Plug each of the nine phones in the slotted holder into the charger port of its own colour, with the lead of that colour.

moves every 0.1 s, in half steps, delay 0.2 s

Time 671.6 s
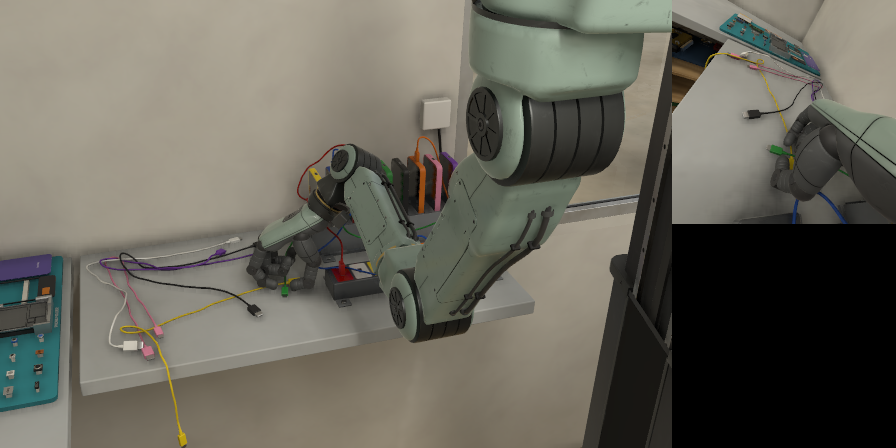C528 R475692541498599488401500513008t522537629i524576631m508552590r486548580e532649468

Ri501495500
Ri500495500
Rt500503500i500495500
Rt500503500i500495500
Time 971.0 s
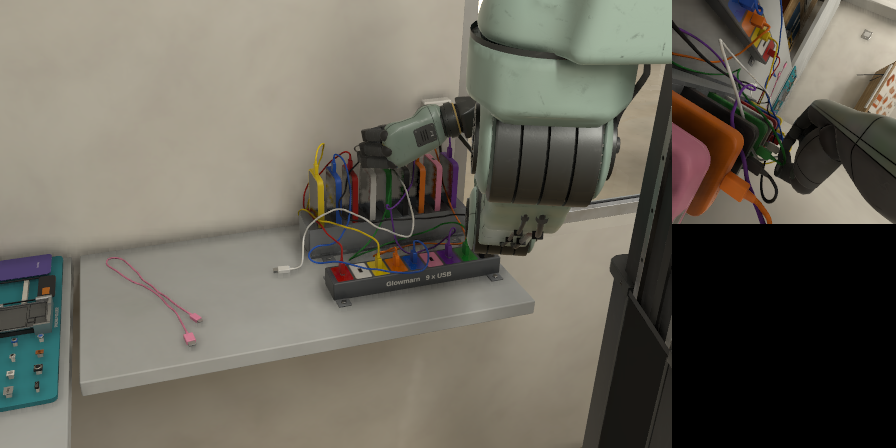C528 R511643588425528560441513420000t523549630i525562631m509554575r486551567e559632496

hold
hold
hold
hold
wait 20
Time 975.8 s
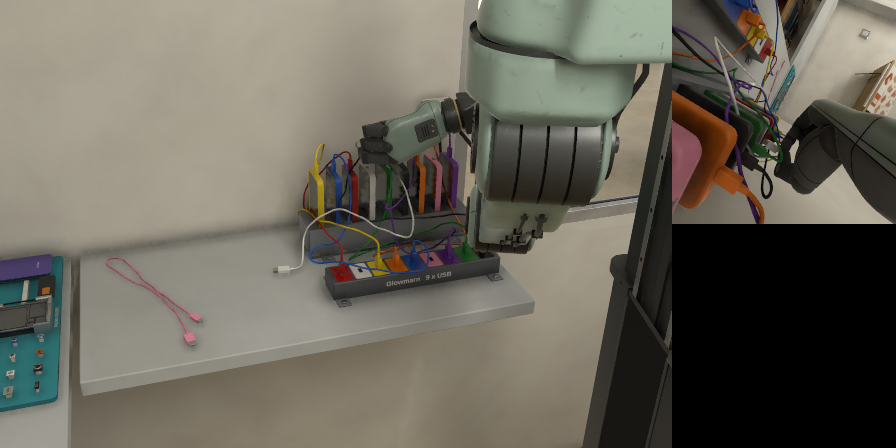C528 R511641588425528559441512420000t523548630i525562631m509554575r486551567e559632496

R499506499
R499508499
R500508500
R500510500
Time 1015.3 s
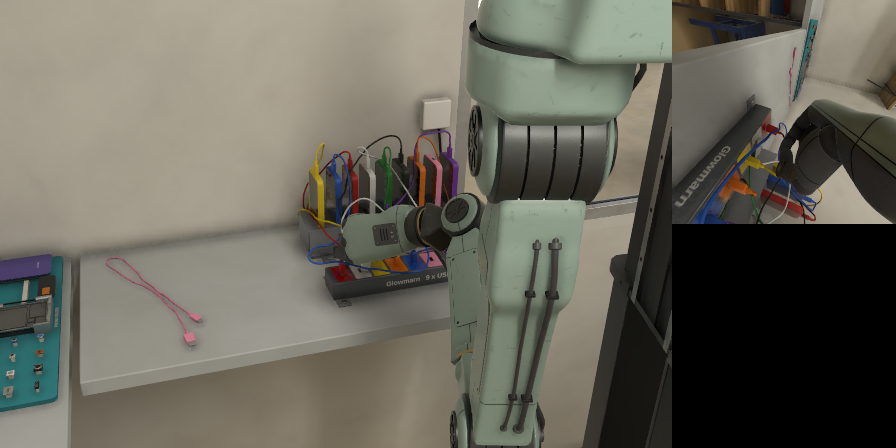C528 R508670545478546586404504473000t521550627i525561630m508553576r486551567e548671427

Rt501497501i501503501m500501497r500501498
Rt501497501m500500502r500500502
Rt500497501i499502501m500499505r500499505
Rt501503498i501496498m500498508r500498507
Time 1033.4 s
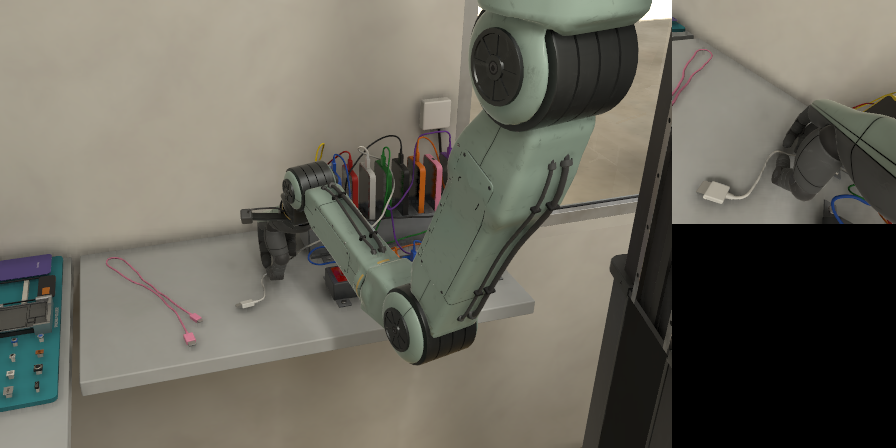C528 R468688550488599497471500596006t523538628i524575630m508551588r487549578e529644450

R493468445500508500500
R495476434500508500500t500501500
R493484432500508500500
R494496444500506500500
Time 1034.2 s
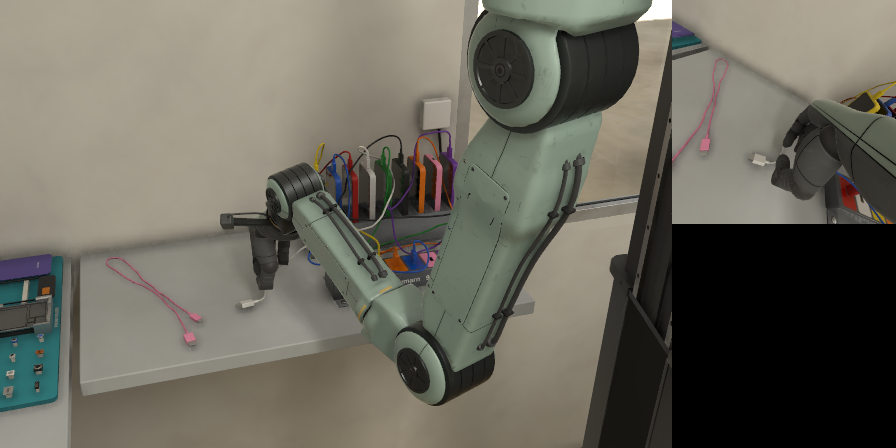C528 R466680530488599498480500598006t522539629i524574630m508553590r487548580e532648437

R500502500
hold
hold
R499514501500494500500
R499528501500486500500
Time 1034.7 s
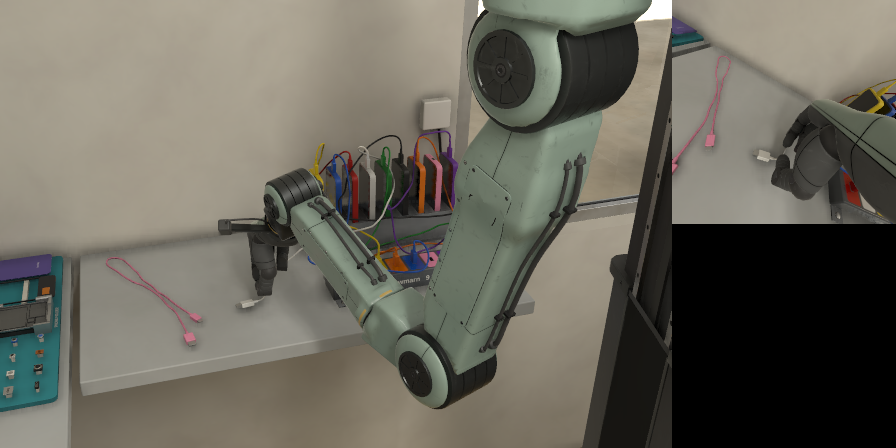C528 R466682529488599497480500598006t522539629i524574630m508553590r487548580e533649436

R499538501500484500500
R499540501500486500500
R499532499501490501500
R499518499501496501500
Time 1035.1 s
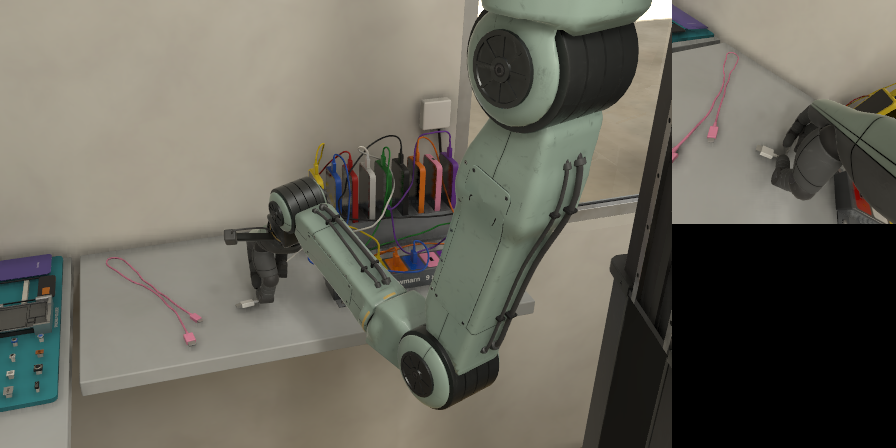C528 R465688530489599496472500596006t522539629i524574630m508553590r487548580e534649436

R500508500
hold
Rt500500499i500498500m500500499
Rt500503499i500496499m500500497r500501497
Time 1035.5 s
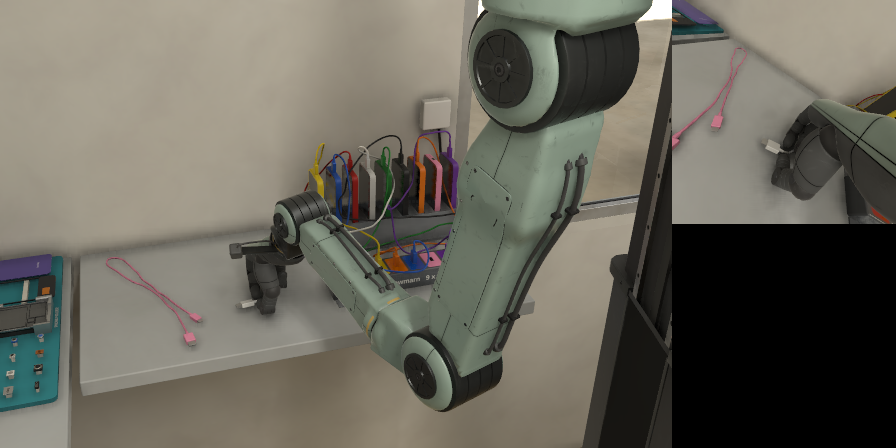C528 R465692530488599496467500595005t522539628i524574630m508553590r487548580e534649435

Rt501508497i501492497m500499496r500500496
Rt502517492i503484492m500500496
Rt504525486i505477486m500500496r500500497
Rt504524486i505479486m500500496r500500497
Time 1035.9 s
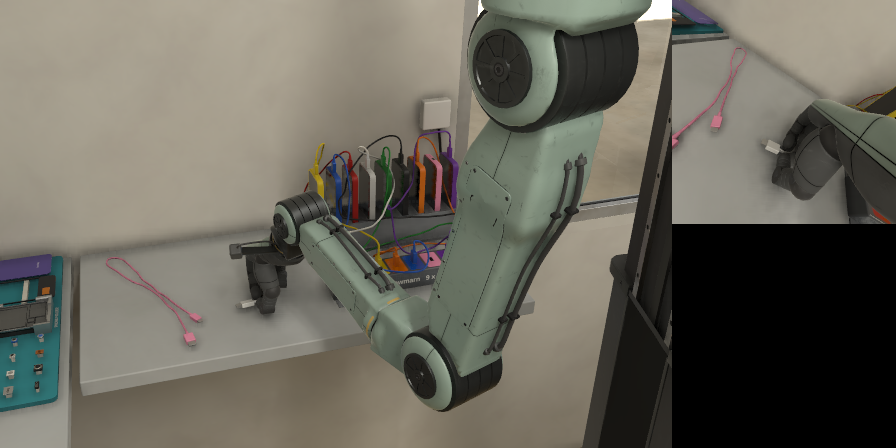C528 R465692530488599496467500595001t522542627i524570629m508552587r486549577e534649435

Rt503521488i504481489m500500496r500500497
Rt502518490i503483491m500500496r500501497
Rt502515492i503485492m500500496r500501497
Rt501513494i502487494m500500496r500501497
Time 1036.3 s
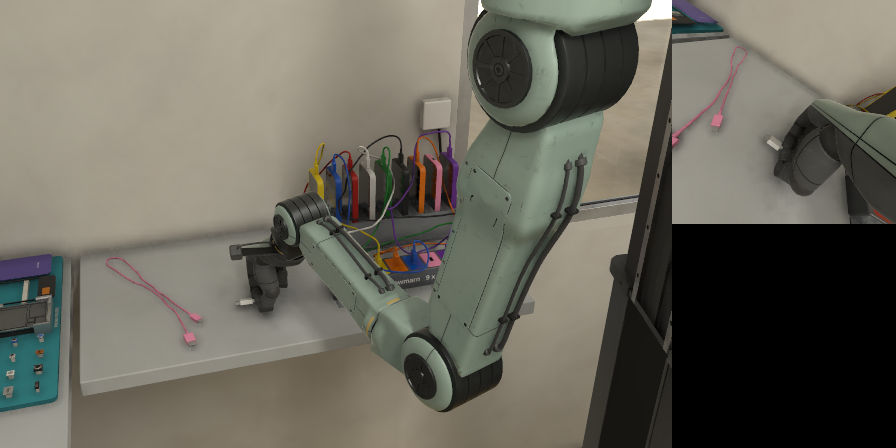C528 R465693530489599496467500595000t523549625i525564627m508552582r487548574e534649435

Rt501511495i502489495m500500497r500501497
Rm500501497r500501497
Rt501514492i501487492
Rt501513493i501488493m500502499r500501498
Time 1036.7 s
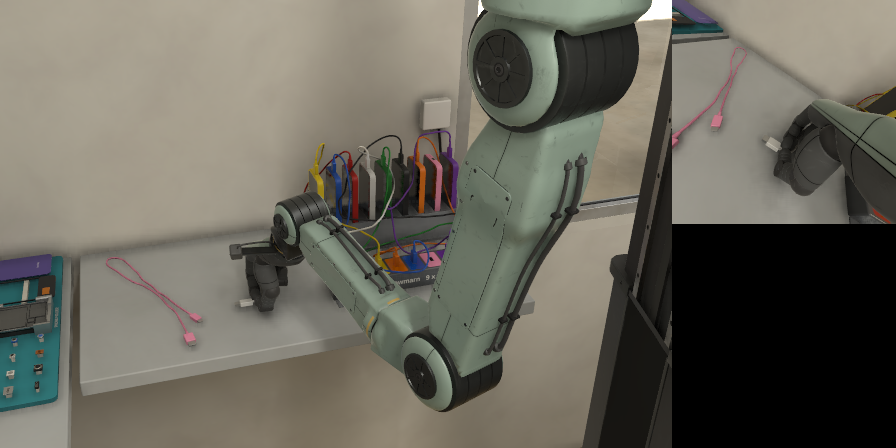C528 R465692530488599496467500595000t523548627i526564629m508552577r486550570e534649435

Rt502516491i502485491r500501499
R500494500t501515491
R499486499r500501500
R499474501t501513493i501488493
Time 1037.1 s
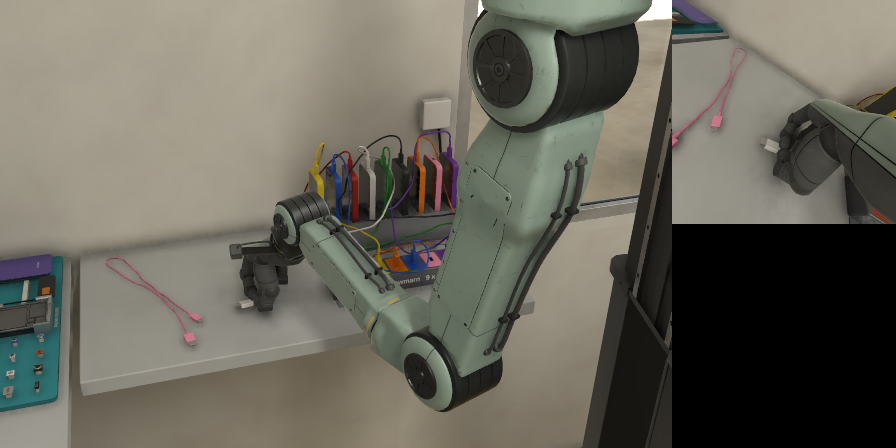C528 R465692530488599496467500595000t525548628i529564630m508554575r486551567e534649435

R500468500
R500478500
Ri503487493
hold
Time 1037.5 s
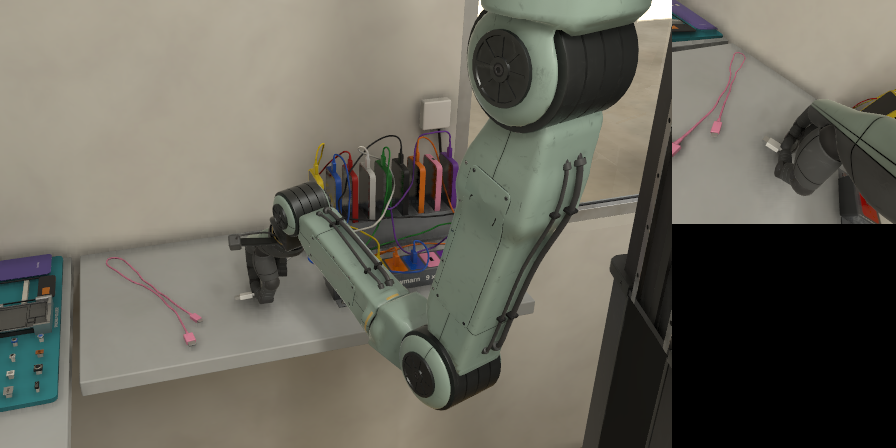C528 R465687530488599496468500595000t522548628i525564630m508555575r486552567e534649436

hold
Rt502514492i503487492
hold
R500498500
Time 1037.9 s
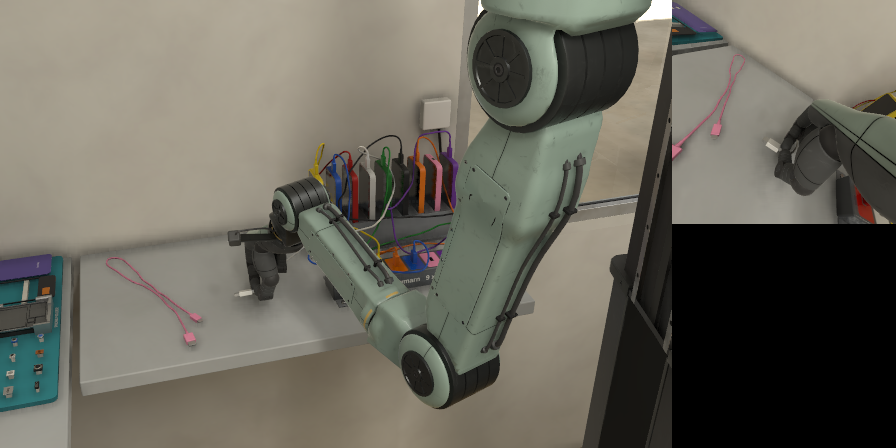C528 R465686530489599496467500595000t522548628i525564630m508555575r486552567e534649436

R501488501502500494500
R503476503506500487500
R510460504510498480500
R520448507515496471500t502516491i503486491
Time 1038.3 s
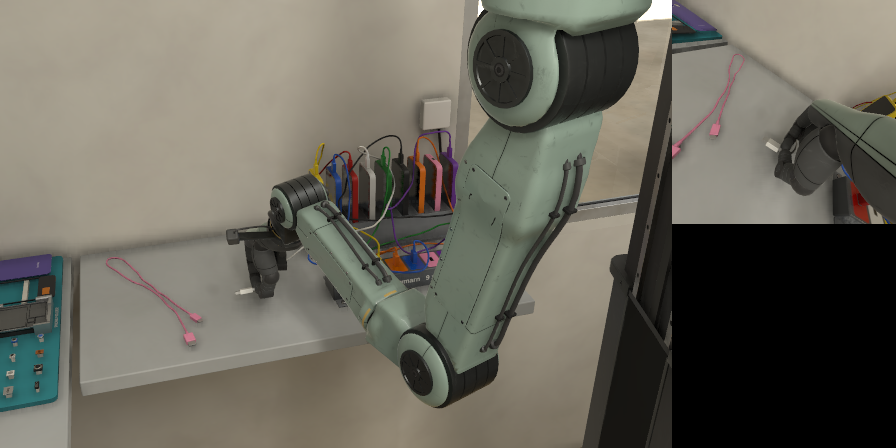C528 R465685530492600498468499595000t522548628i525564630m508555575r486552567e533649436

R533434514522496460500t503518489i504483489
R548424518527496452500t504521487i505480487
R565424520528496445500t504524484i505478484
R578432524531496442500t505526482i506476482
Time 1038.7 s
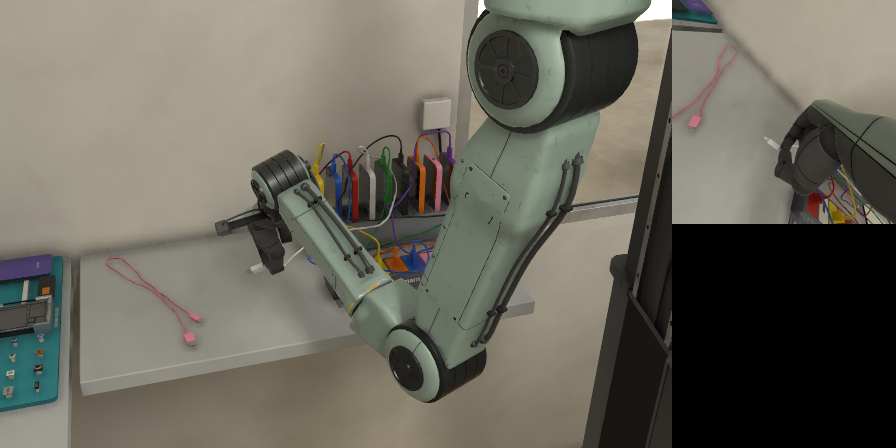C528 R472672533517598512464495593000t522549628i525564630m508555575r486552567e530648438

R589452526532496440500t505529479i506474479
R595474526530496439500
R591500522531496442500
R579522519528496447500
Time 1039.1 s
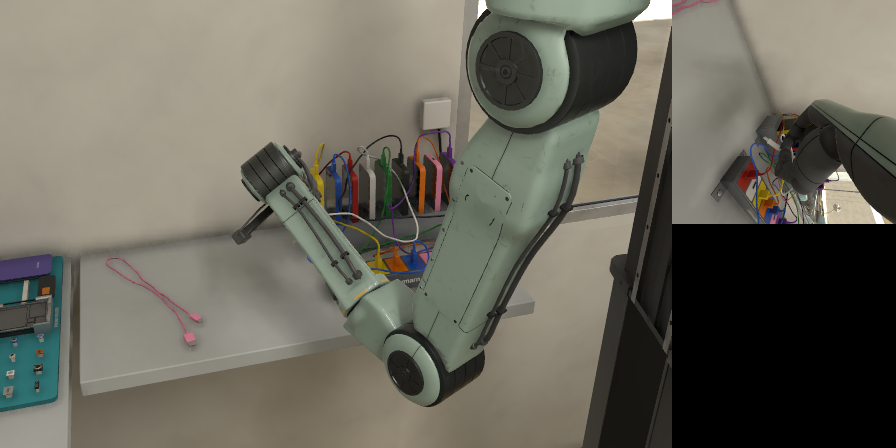C528 R492658539555577534458490590000t522550628i525563630m508555575r486552567e529648436

R565538515522496458500i506473479
R547546510518496468500
R530546505511498478500
R516538503506498487500
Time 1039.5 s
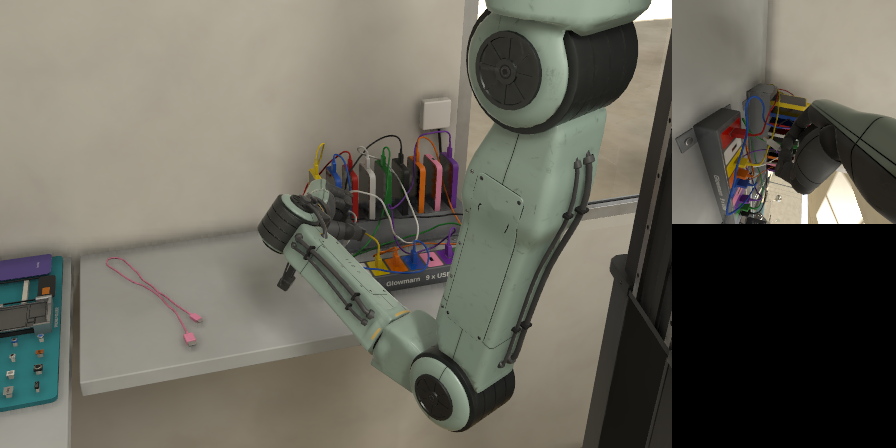C528 R509662544576546547452490587000t523550628i525563630m508555575r486552567e537650428

R506522502t505526481i506475481
R503512500t504523484i505478484m500500499r500500499
R501506499t503519488i504481488m500501498r500501498
Rt502515491i503485491
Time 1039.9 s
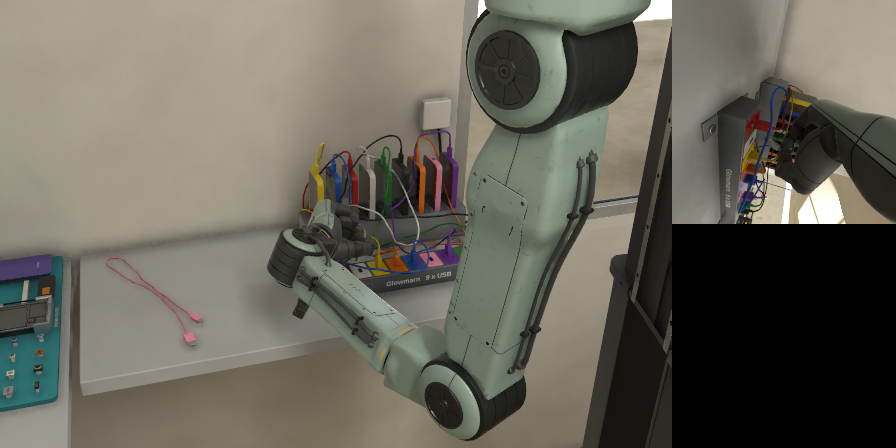C528 R512668545579537549450490586000t522550628i525563630m508555575r486552567e539651425

Rt502514492i503486492m500500499
Ri503486491m500499501r500500501
hold
Rr500499501
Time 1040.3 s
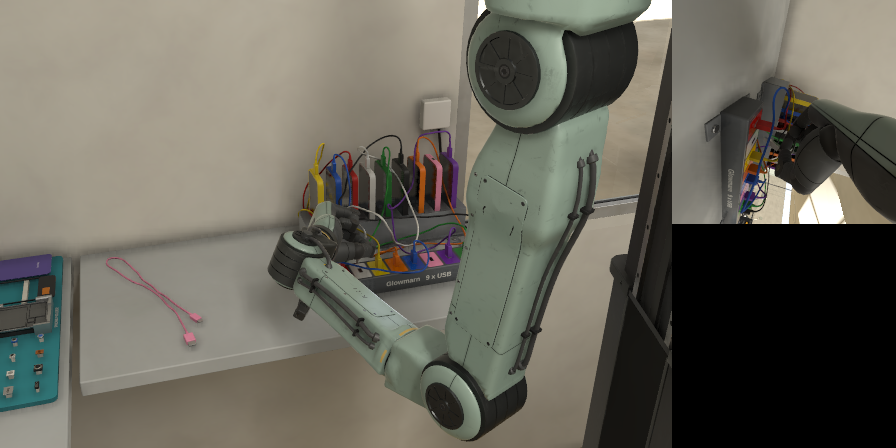C528 R512669545578537549450490586000t522549629i525564631m508555574r486553566e540651425

Rm500500501
R500500500500496497500
R501500499498488496500
R500500497495480493500
R500500497494472489500
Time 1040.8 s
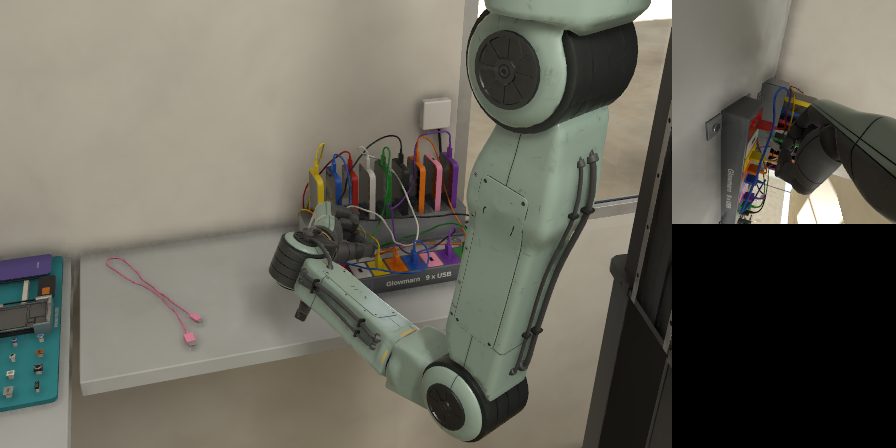C528 R512669545578537551448491585000t522549629i525564631m508554575r486552567e540651425

R500502497494468486500t503516490i504484490
R500502497496466486500t503519488i504482488
R498504496495464488500t504522485i505479485
R500506497494466486500t505525483i506477483
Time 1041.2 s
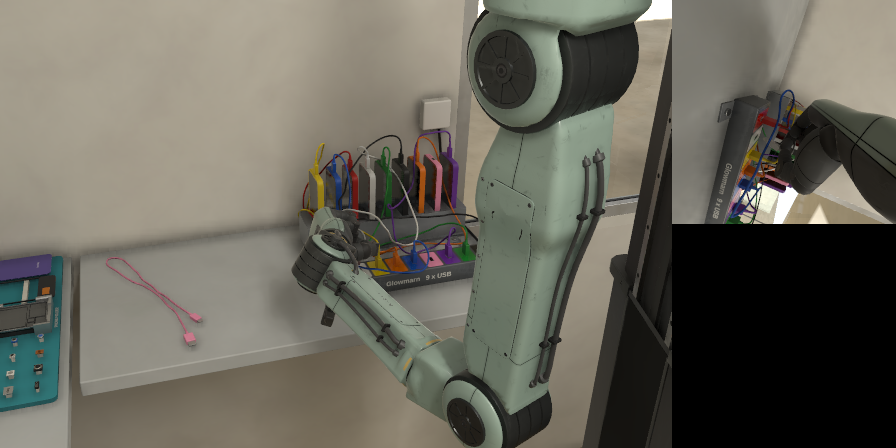C528 R512669545568533565431500572000t522549629i525564631m508554575r486552567e545652419

R500506497494468486500t505527480i506475480
R498506496495470488500t506529478i507473478
R500504497495476490500t505527480i506475480
R500502497497484495500t506529478i507473478
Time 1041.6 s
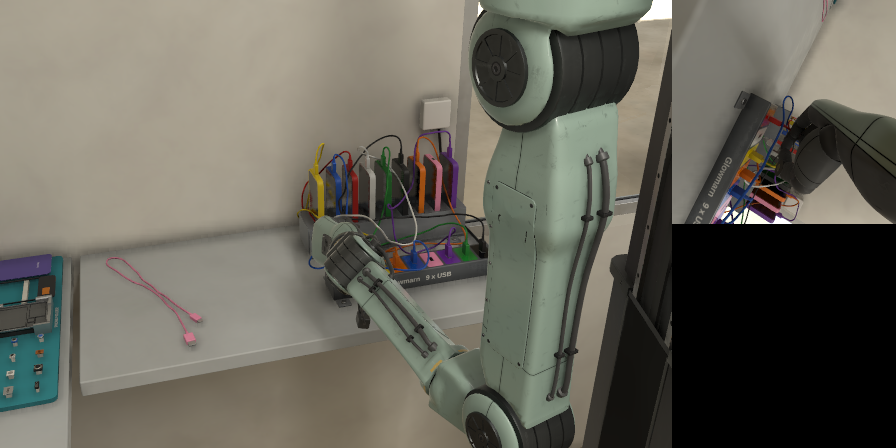C528 R511670545553530580415511552000t522550629i525563631m508554575r486552567e550652412

hold
hold
hold
hold
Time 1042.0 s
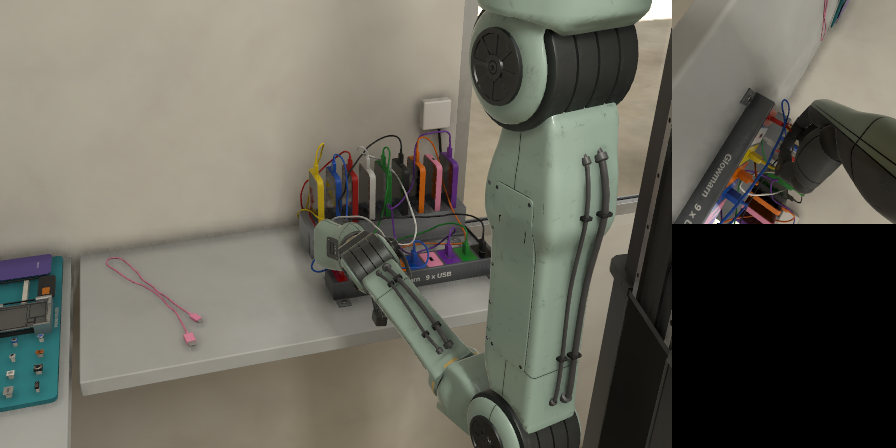C528 R510670545546529584411514543000t522550629i525563631m508554575r486552567e551651409

hold
R503504497
R503506497
R500508497
R500508497
R500506497
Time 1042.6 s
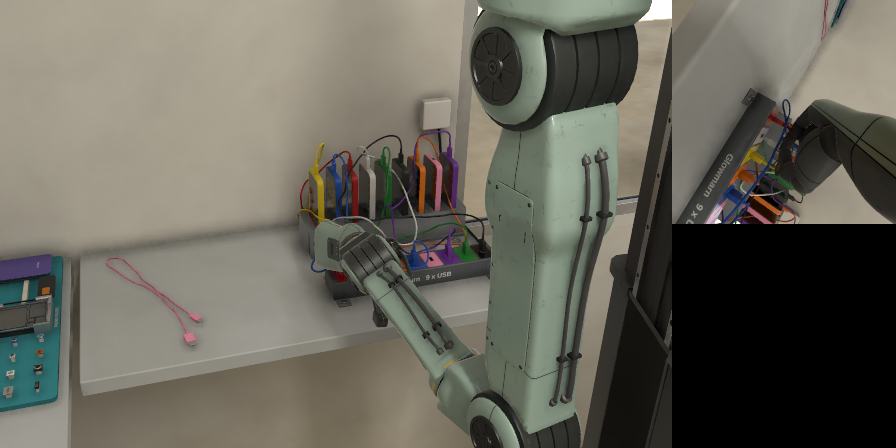C528 R511671545546529584411514543000t522550629i525563631m508554575r486552567e551651409

R501506499
R500506500
hold
R497504500
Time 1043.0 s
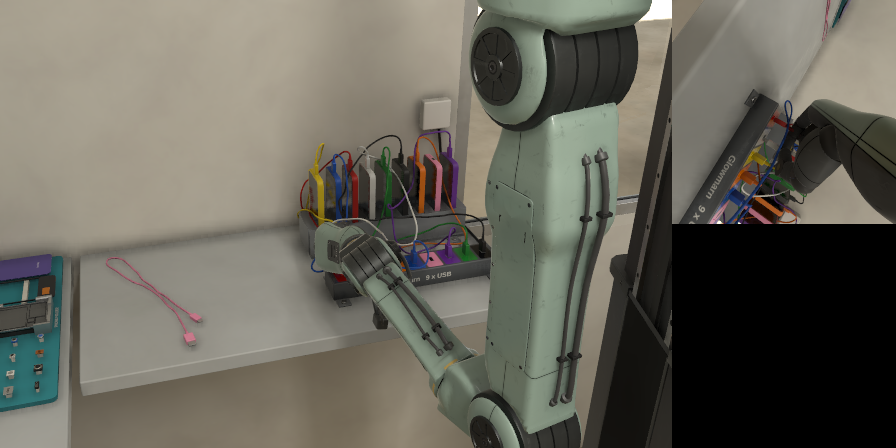C528 R511671545546529584411514543000t522550629i525563631m508554575r486552567e551651409

R499506501
R500508500
R500510500
R499512499
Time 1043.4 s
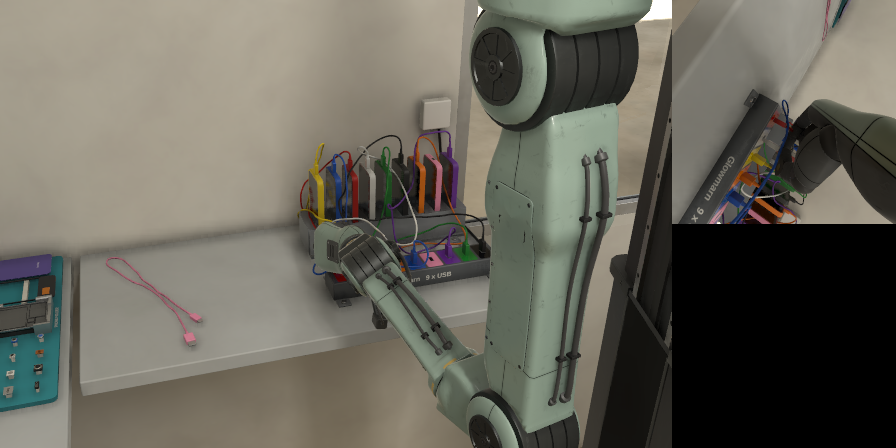C528 R510672545546529584411514543000t522550629i525563631m508554575r486552567e551651410

R500512497
R501512499
hold
hold
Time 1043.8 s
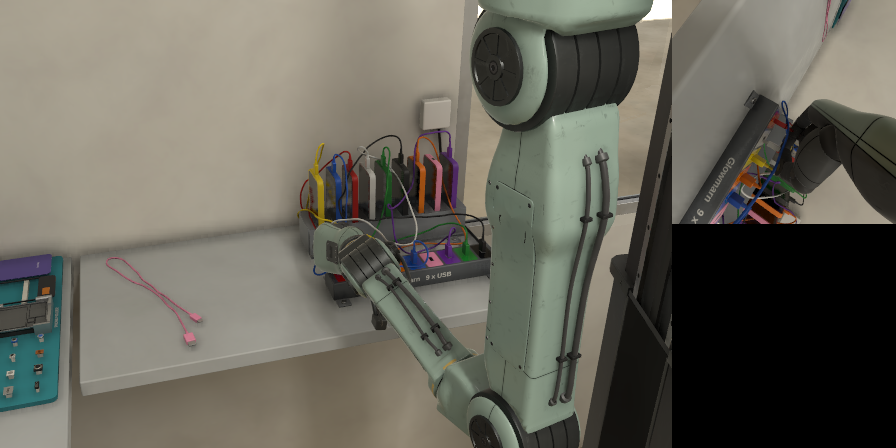C528 R510672545545529584411514543000t522550629i525563631m508554575r486552567e551651410

R501504499
R501498499
R501494499
R503492497
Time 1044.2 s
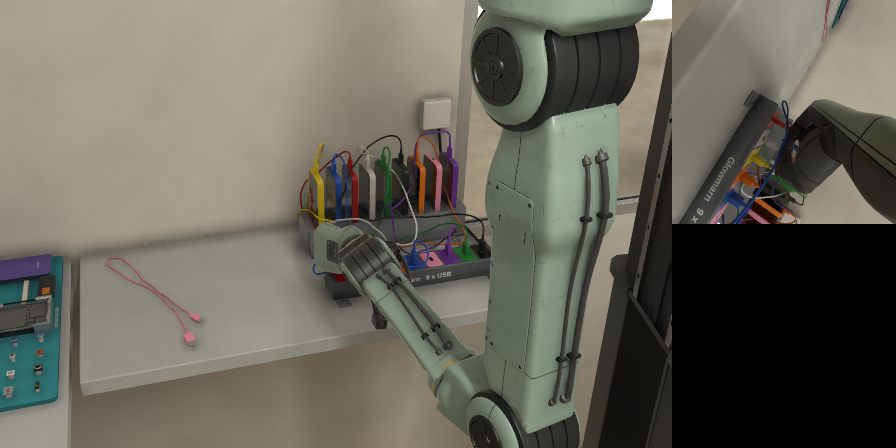C528 R510671545545529584411514543000t522550629i525563631m508554575r486552567e551651410

R502494494t505526482i506475481
R502498491t504522485i505478484m500500499r500501499
Rt504521486i505479485
Rt504524483i505477482
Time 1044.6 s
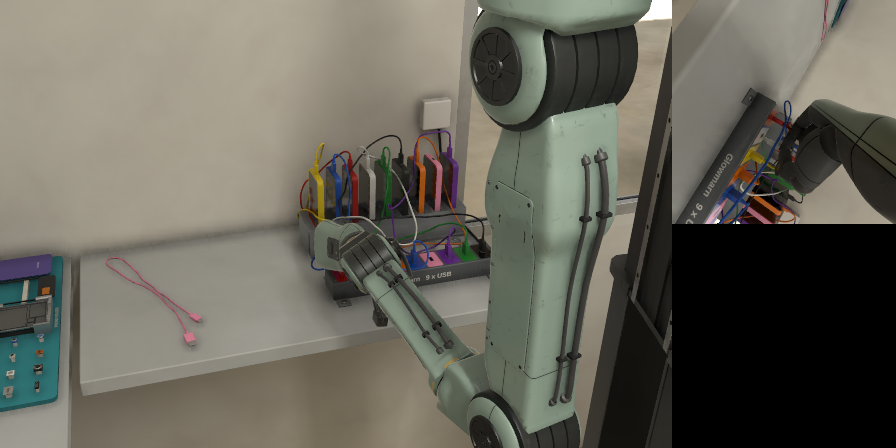C528 R511670545546529584411515543000t522550629i525564631m508554575r486552567e551651409

Rt505526481i506474480m500500501r500500501
Rt506529478i507472477
Rr500499501
hold
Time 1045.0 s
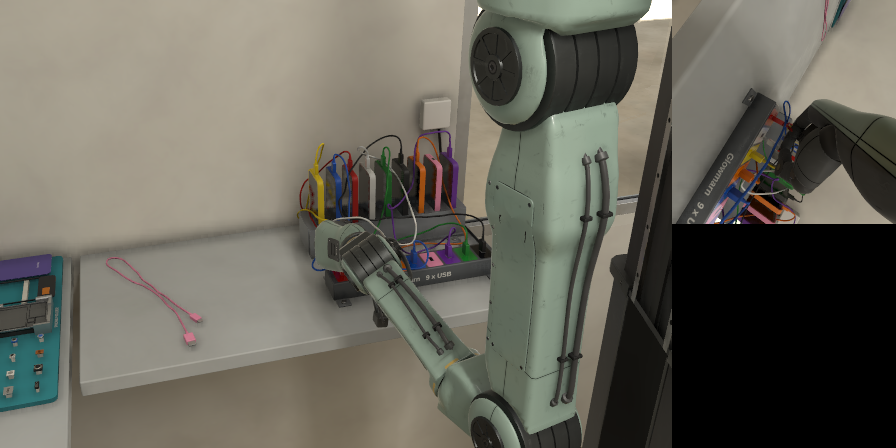C528 R511670544546529584411515544000t522550629i525564631m508554575r486553566e551651409

hold
R498502496
R498504493
R498504493
R498504496
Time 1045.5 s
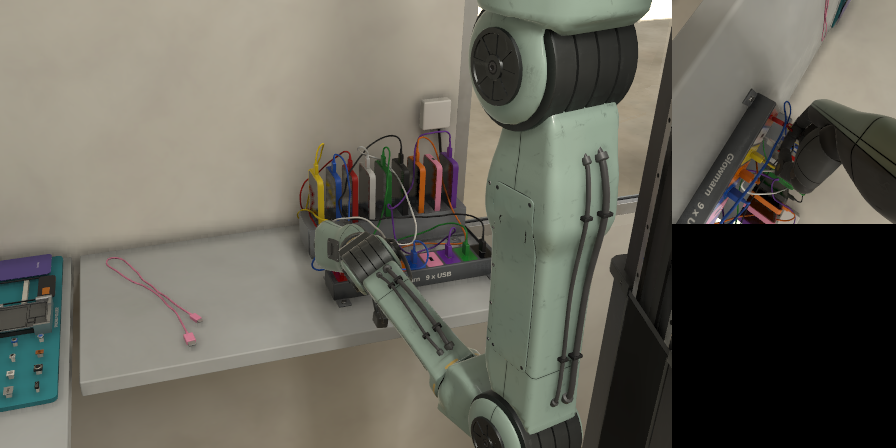C528 R511670544546529584411515544000t522550629i525564631m508554575r486552567e551651409

R498506496
R498506496
R498506496
R498506496
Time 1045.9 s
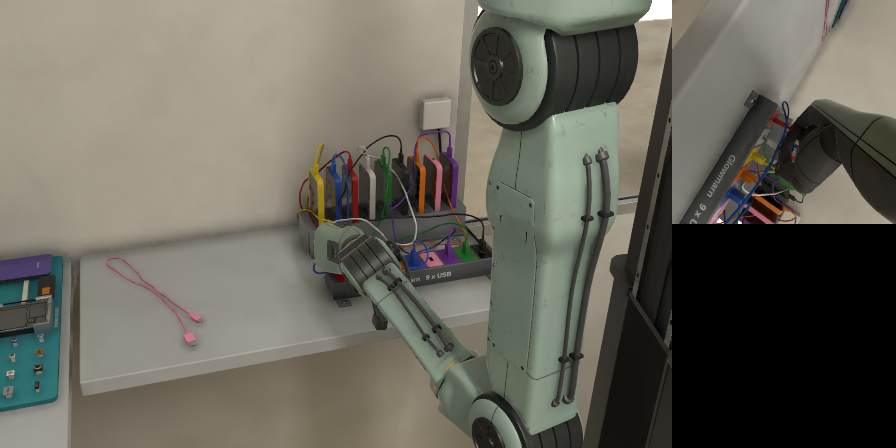C528 R511671544546529584411515544000t522550629i525564631m508554575r486552567e552651409

hold
hold
hold
hold
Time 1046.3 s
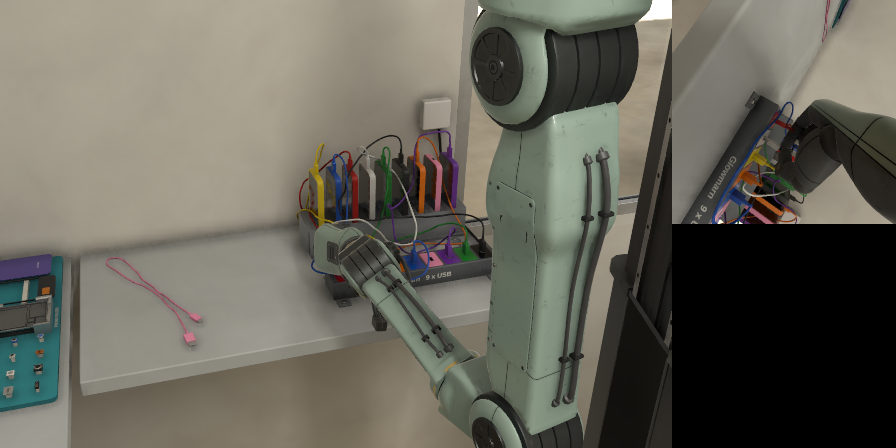C528 R511672544546529584411514544000t522550629i525564631m508554575r486552567e552651409

hold
hold
R500504497
R499504499
R499502499
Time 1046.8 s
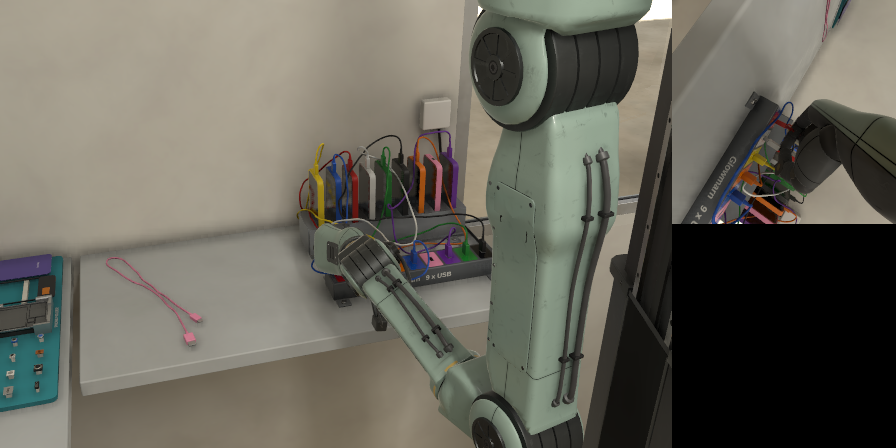C528 R511672544546529584411514544000t522550629i525564631m508554575r486552567e551651409

R499502499
hold
R499504501
hold
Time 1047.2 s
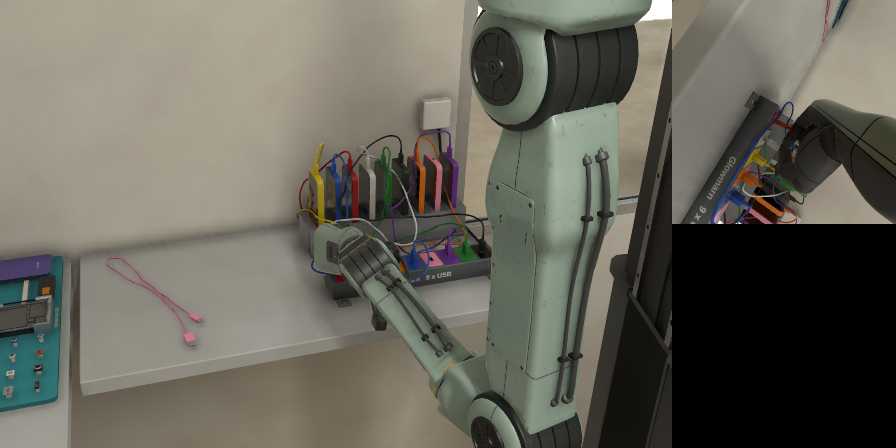C528 R510672544546529584411515544000t522550629i525563631m508554575r486552567e551651409

R499506499
R500508497
R500508497
hold
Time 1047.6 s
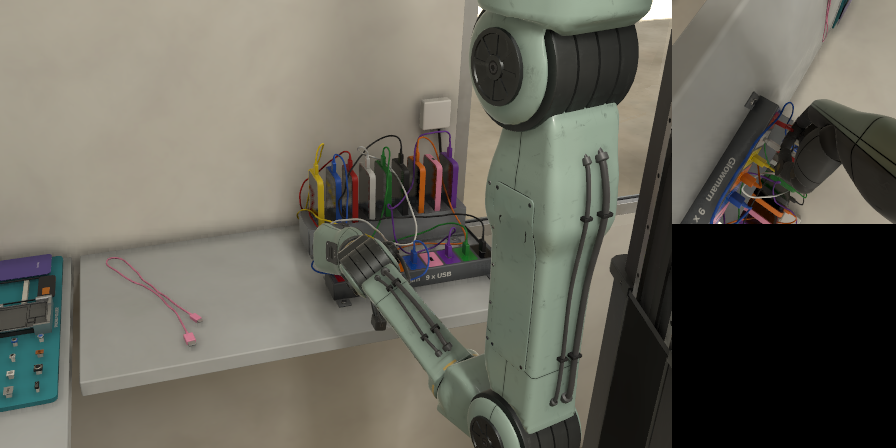C528 R510672545546529584411514543000t522550629i525563631m508554575r486552567e551651409

R500508497
hold
hold
hold
R501504499
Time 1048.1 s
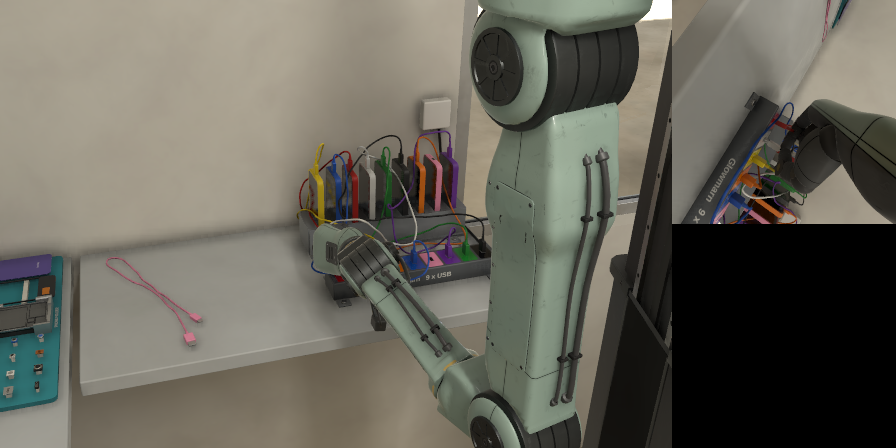C528 R510672545546529584411514543000t522550629i525563631m508554575r486552567e551651409

R501500499
R501500499
R500500500
hold
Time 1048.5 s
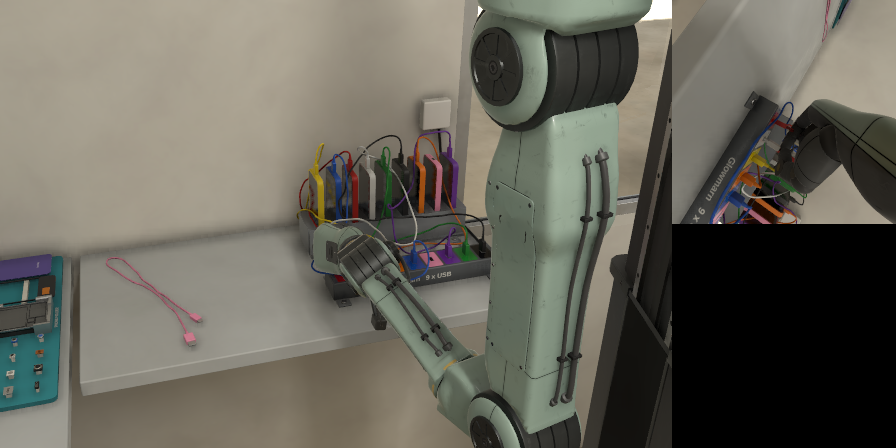C528 R510672545546530584411515543000t522550629i525563631m508554575r486552567e551651409

hold
Rt505527479i506473479
R499502499t505525482i506476482
R500504497t504521485i505479485m500500499r500501499
R500506497t504523484i505478484
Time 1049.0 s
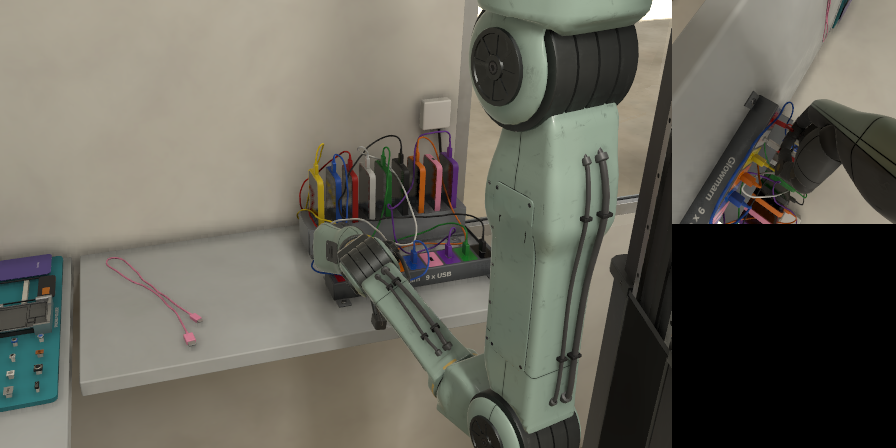C528 R510672545546530584411515543000t522550629i525563631m508554575r486552567e551651410

R500508497t505525482i506476482
Rt505528479i506473479m500500501r500500501
Rt506529478i507472478r500499501
R501508499
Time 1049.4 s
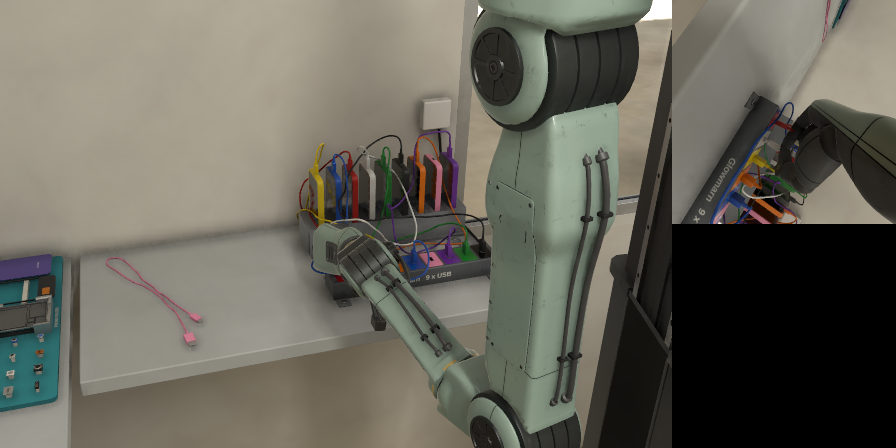C528 R510672545546529584411514543000t522550629i525563631m508554575r486553566e551651409

hold
hold
hold
R503504497
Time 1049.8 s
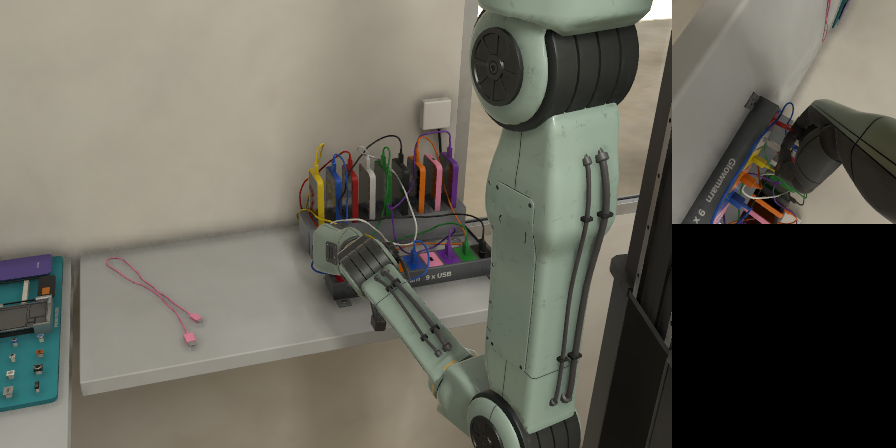C528 R510672545546529584411514543000t522550629i525563631m508554576r486552567e551651409

R503500497
R501500499
R500498500
hold
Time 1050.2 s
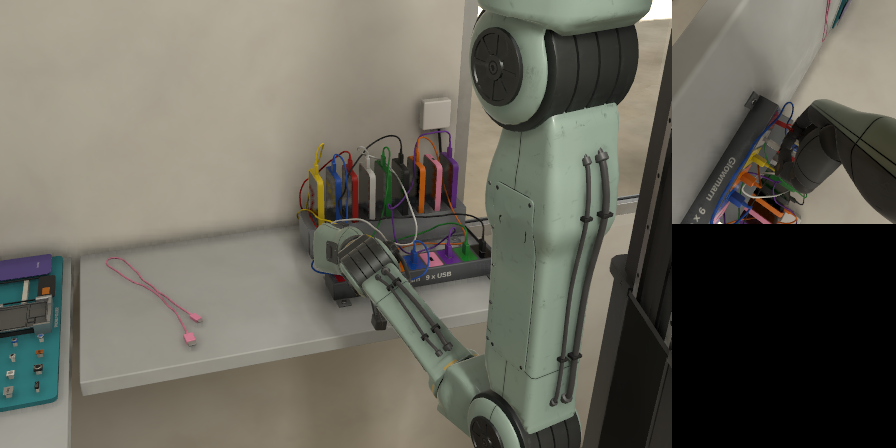C528 R510672544546530584411515543000t522550629i525563631m508554576r486552567e551651409

R500498497
Rt505526481i506475481m500500499
Rt504522484i505478484m500501497r500501498
Rt503519488i504481488
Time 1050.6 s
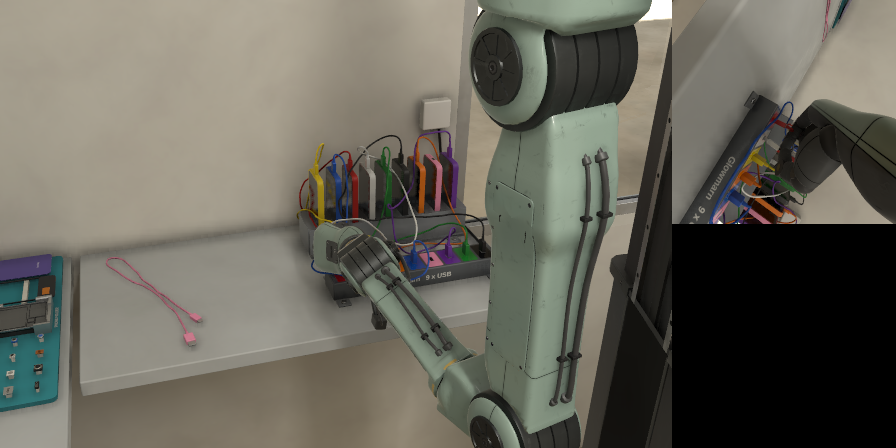C528 R510672544546530584411515543000t522550629i525563631m508554576r486552567e551651409

Rt503520487i504480487m500500499r500501499
Rt504523484i505478484m500499501r500500501
Rt505526481i506475481m500499502
Rt505528478i506473478
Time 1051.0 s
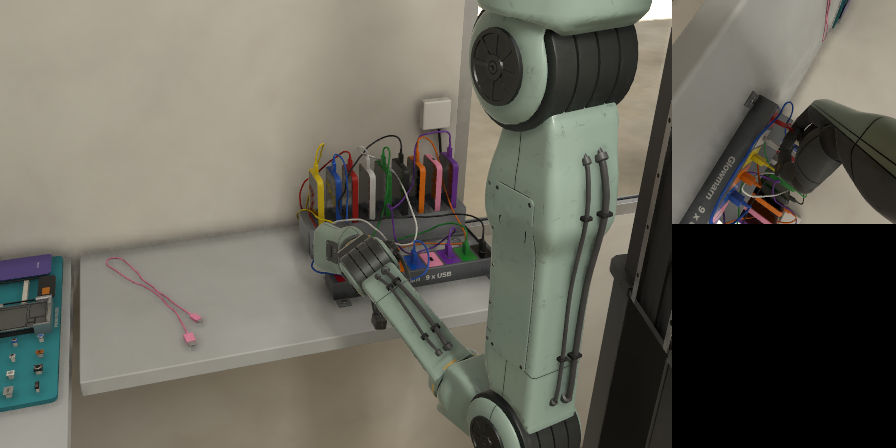C528 R510671544546529584411515544000t522550629i525563631m508555573r486553566e551651409

Rt506529477i507472477
Rm500500501
hold
R497498500
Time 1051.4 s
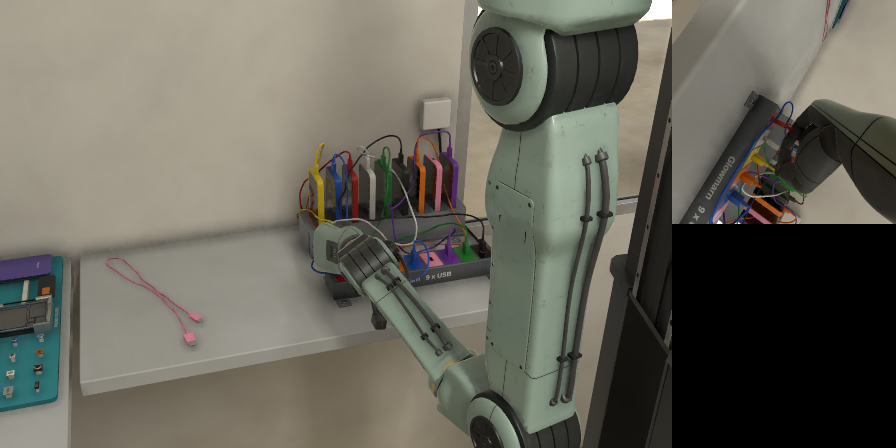C528 R510671544546529584411515544000t522550629i525563631m508554575r486552567e551651409

Rr500499501
R499500501t505528479i506474479
Rt504525482i505477482m500500499r500500499
Rt504521486i505480486m500501497r500501497
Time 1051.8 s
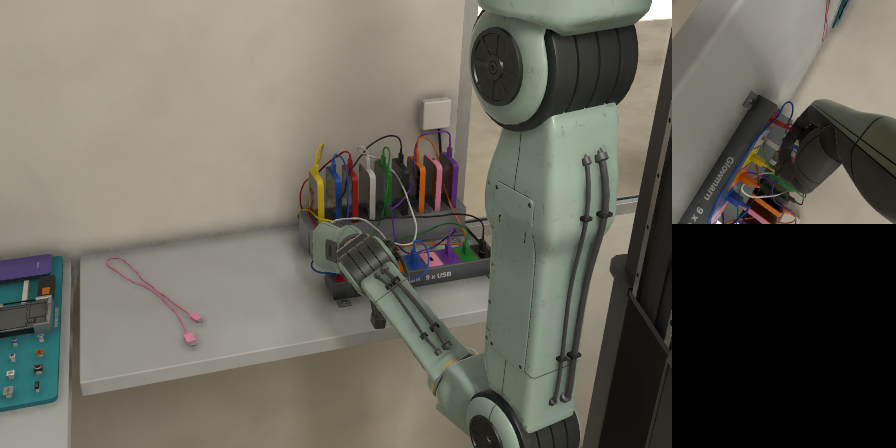C528 R510671545546529584411515543000t522550629i525563631m508554575r486552567e551651410

Rt503517489i504483489
Rt502515491i503485491m500500499r500501499
Rm500500501r500500501
Rm500499502r500500502
